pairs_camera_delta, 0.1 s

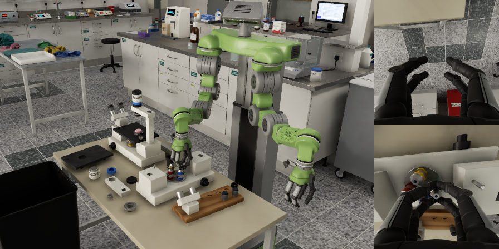R -27 198 1750, -1 92 39, 82 -21 53, 0, tips 18 -6 146, 18 6 146, -18 6 146, -18 -6 146. L 425 291 1376, -2 92 39, 84 -19 50, 35, tips 18 25 147, 18 -25 147, -18 -25 147, -18 25 147. Base. Camera 976, 2 -92 -39

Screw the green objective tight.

R: position x=+0 y=-1 z=+2 rotation rx=-0.4 ry=+28.6 rz=+12.2 thumb thumb_x=+0 thumb_y=+2 thumb_z=-2 index index_x=+0 index_y=-3 index_z=-2 middle middle_x=+0 middle_y=-2 middle_z=-2 ring ring_x=+0 ring_y=+2 ring_z=-2 | L: position x=+0 y=-1 z=+0 thumb thumb_x=+0 thumb_y=+0 thumb_z=+0 index index_x=+0 index_y=+0 index_z=+0 middle middle_x=+0 middle_y=+0 middle_z=+0 ring ring_x=+0 ring_y=+0 ring_z=+0 | base forward=+0 left=+0 turn_left=+0.0
